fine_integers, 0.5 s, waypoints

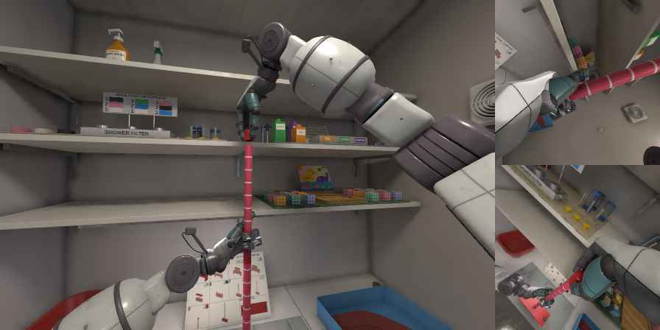R 635 -133 1741, 0 1 -100, 95 30 0, 23, tips 22 37 153, 30 80 155, 6 79 154. L 610 -187 1421, -38 -90 23, -91 41 8, 0, tips 85 -118 98, 31 -43 80, 8 -47 69. Base. Head -12 -2. Camera 120 -19 1622, 98 -21 4, -21 -98 0
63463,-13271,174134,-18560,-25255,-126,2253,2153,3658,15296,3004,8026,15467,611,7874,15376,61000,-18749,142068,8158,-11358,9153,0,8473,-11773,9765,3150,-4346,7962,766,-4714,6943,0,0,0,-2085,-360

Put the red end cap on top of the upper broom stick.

63485,-13086,173311,-18396,-25034,-66,726,2340,4894,14989,2960,7032,15174,652,7560,15269,61022,-18708,142072,8245,-11499,9117,0,8364,-11819,9873,3177,-4515,7675,728,-5005,6838,5,22,2,-2085,-350
